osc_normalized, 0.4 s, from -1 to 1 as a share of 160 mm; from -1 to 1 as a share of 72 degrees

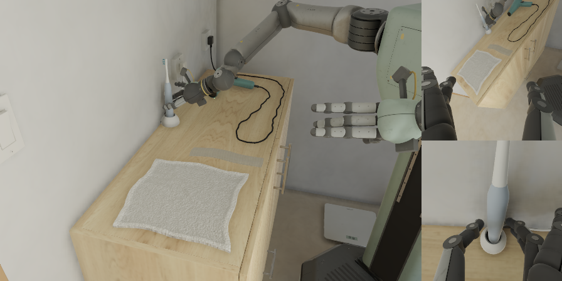R 565 -644 91, 64 -60 -48, -65 -76 8, 40, tips 0 -24 148, 23 104 128, 0 34 150, -23 44 151. L 463 66 305, 16 -81 -56, -90 12 -43, 126, tips 0 76 145, 23 -101 131, 0 -74 147, -23 -101 131. Camera 980 452 655, -40 -75 -53, -88 48 0

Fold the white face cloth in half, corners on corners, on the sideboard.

[0.000, 0.000, 0.000, 0.000, 0.000, 0.000, -1.00, 0.000, -0.122, -0.030, 0.000, 0.000, 0.000, 0.000, 0.100, -0.022, 0.000, 0.123, -0.077, 0.000, 0.000, 0.000, 0.000, 0.000, 0.000, -1.00, 0.000, 0.000, 0.000, 0.000, 0.000, 0.000, 0.000, 0.000, 0.000, 0.000, 0.000, 0.000]
